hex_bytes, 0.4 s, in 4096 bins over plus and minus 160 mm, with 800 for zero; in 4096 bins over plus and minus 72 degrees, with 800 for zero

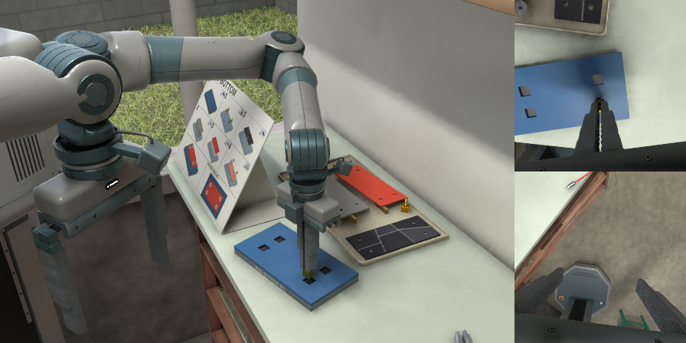R -190 457 531, 0 100 0, -56 0 -83, 128. L 64 743 910, 0 100 0, 62 0 -79, 4. Camera 809, -3 50 87, 100 5 0

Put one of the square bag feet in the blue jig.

8008008008008008000007F98208678017FE80EFFF
